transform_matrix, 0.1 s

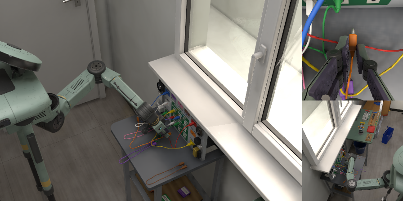R 745 -225 820, 46 -4 -89, -10 -100 0, 11. Base. Camera -63 -1390 2361, 39 63 -68, 84 -54 -1
matrix: 0.881 -0.098 0.463 0.745 -0.088 -0.995 -0.043 -0.225 0.465 -0.003 -0.885 0.820; gripper: 0.011
base: 0.000 0.000 0.000

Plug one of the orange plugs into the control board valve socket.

matrix: 0.872 -0.087 0.481 0.778 -0.075 -0.996 -0.043 -0.213 0.483 0.001 -0.876 0.806; gripper: 0.000
